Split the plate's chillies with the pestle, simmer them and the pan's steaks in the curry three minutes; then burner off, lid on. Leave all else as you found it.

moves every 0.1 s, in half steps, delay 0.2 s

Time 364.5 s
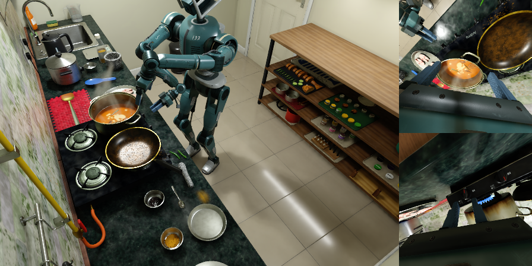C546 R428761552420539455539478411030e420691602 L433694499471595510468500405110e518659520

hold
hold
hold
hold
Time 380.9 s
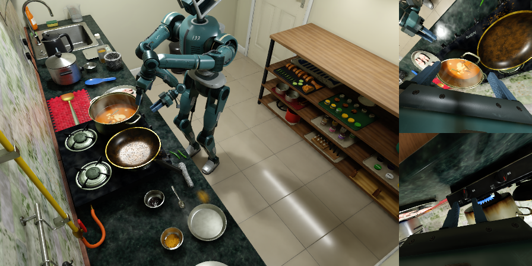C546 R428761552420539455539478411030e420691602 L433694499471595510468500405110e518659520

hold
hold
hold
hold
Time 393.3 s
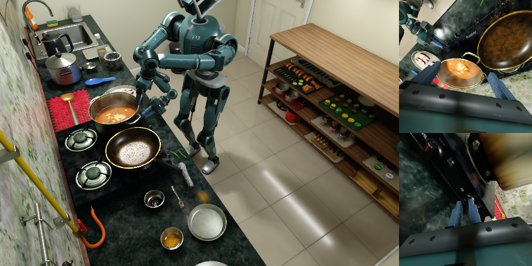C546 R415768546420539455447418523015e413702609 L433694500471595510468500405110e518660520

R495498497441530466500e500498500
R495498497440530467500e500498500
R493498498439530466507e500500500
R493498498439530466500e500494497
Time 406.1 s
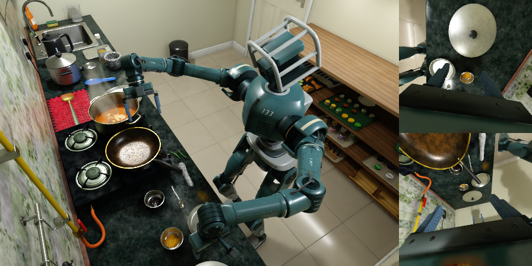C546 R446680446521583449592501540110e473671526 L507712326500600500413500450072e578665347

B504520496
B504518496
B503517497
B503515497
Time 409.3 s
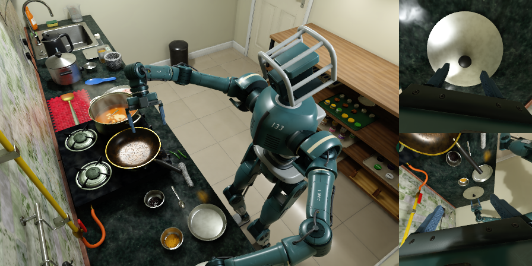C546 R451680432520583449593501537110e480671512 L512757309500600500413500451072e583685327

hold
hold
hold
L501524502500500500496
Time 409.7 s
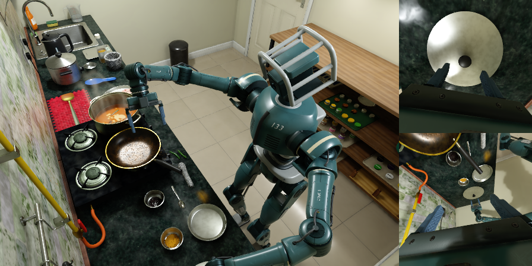C546 R451680432520583449593501537110e480671512 L512757309500600500413500451072e583685327

L503550503500500500494
L503562503
L500558500
L500552500
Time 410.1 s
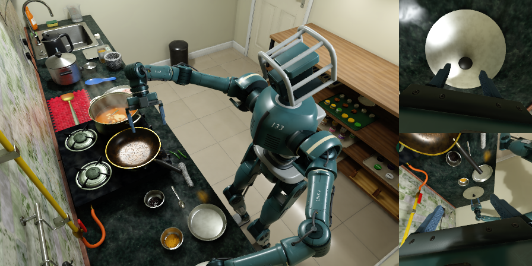C546 R451680432520583449593501537110e480671512 L512764309500600500413500451066e582688328

L500546500
L500526500
L500510500
hold
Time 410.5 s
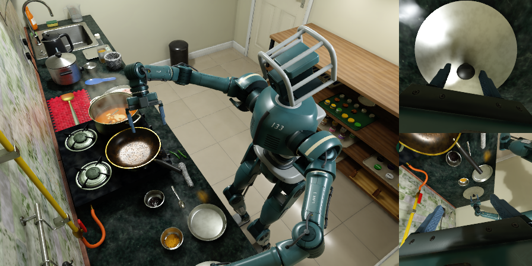C546 R451680432520583449593501537110e480671512 L513774309500600500413500451066e580693329

L500500500500500500460
L500500500500500500460
L500498500500500500460
L500498500500500500460
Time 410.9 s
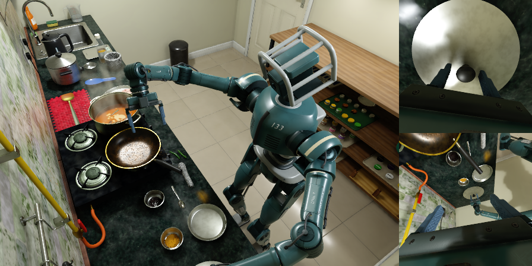C546 R451680432520583449593501537110e480671512 L512775309500600500413500451055e580693329

L500500500500500500460
L500500500500500500490
L500500500500500500490
L500500500500500500490
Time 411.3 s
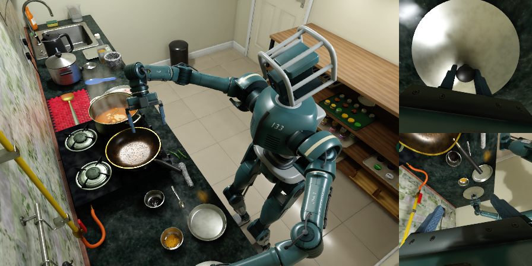C546 R451680432520583449593501537110e480671512 L512775309500600500413500451039e580693329

hold
hold
hold
hold
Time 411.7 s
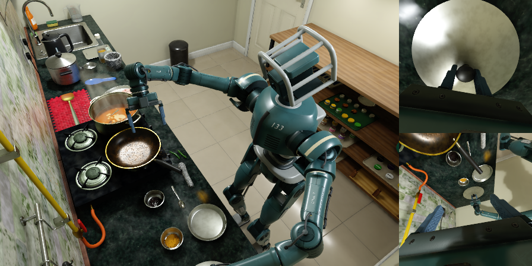C546 R451680432520583449593501537110e480671512 L512775309500600500413500451039e580693329

L500474500e503478497
L499448498
L499426498
L501418502
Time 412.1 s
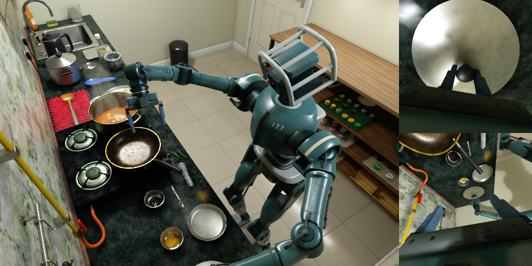C546 R451680432520583449593501537110e480671512 L512772309500600500413500451039e581689328

L500404500
L498398501
L500394500
L500392500
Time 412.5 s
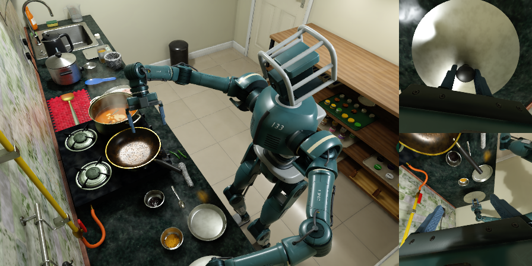C546 R451680432520583449593501537110e480671512 L512753309500600500413500451039e584681327

L500392500
L500394500
L500392503
L498392504
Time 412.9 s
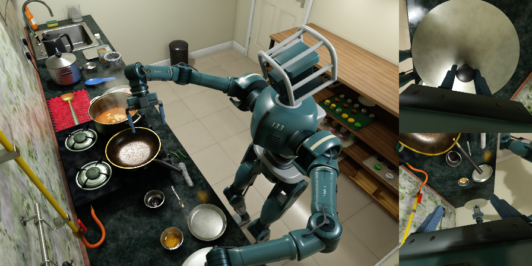C546 R451680432520583449593501537110e480671512 L512731309500600500413500450039e585672327

L494396511
L486404523500502500500
L471420546e470458526
L458436565500502500500
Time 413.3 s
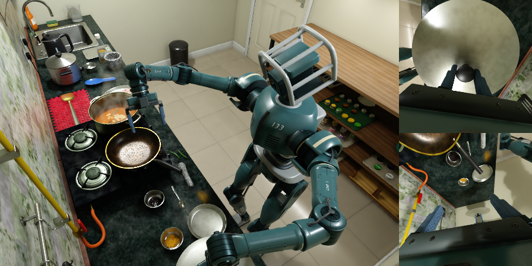C546 R451680432520583449593501537110e480671512 L512708310500600500413500450039e582664330

L458450565500502500500
L465460554500502500500
L482478529
L494490511
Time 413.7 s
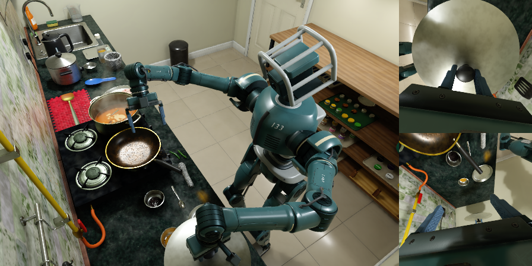C546 R451680432520583449593501537110e480671512 L504696323500600500412500452039e575657336

hold
hold
hold
B500499500
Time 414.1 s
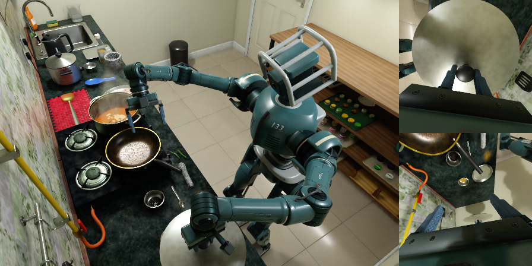C546 R451680432520583449593501537110e480671512 L502694325500600500412500452039e574657337

B500497500
B500494500
B501492500
B501489500
B501487500
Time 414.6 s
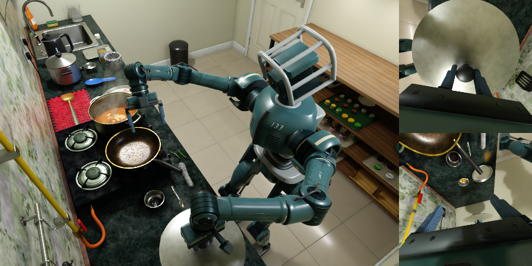C546 R450680433520583449593501537110e479671513 L501694327500600500412500452039e573657339

B500485500
B501483500
L501498502 B501481501
B501479501
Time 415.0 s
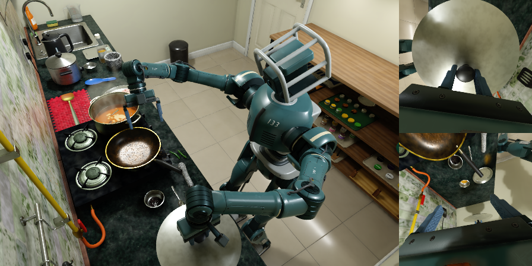C546 R447680438520583449593501537110e476671519 L498694332500600500412500452039e570657344

B501477500
B502475500
B502472500
B502471501
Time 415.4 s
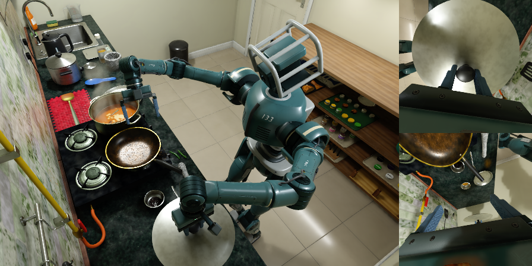C546 R442680446520583449593501537110e470671527 L494694339500600500412500452039e565657353

B501469501
B501468500
B502467500
B502465500
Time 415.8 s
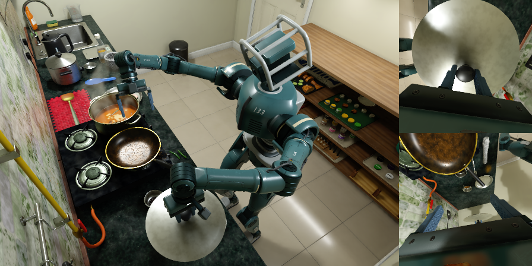C546 R436680457520583449593501538110e463671538 L487694350500600500412500452039e558657364

B502464501
B502463501
B502462501
B502461500
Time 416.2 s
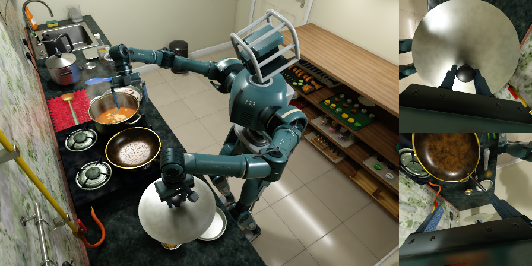C546 R428680469520583449593501538110e455671551 L479694363500600500412500452039e550657377

B503460500
B503459500
B502459501
B502460501
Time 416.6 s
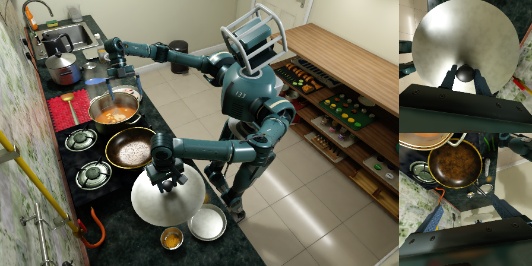C546 R419680484520583449593501538110e446671565 L470694377500600500413500452039e541657391

B502460501
B502459500
B502458500
B503459501
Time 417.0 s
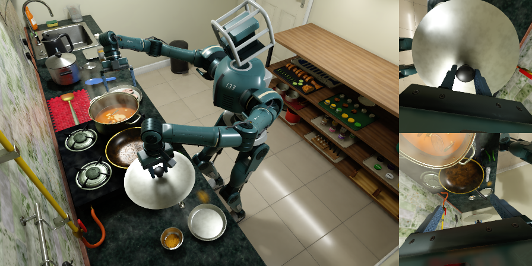C546 R410680498520583449592501538110e437671580 L462694392500600500413500451039e532657406

B503460501
B502461501
B502461500
B502462500
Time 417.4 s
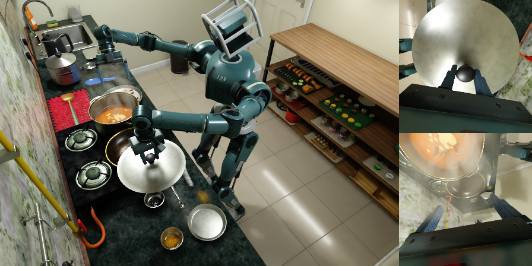C546 R400680513520583449592501538110e427671594 L452694406500600500413500451039e523657421

B502463500
B502464501
B502465501
B502466501
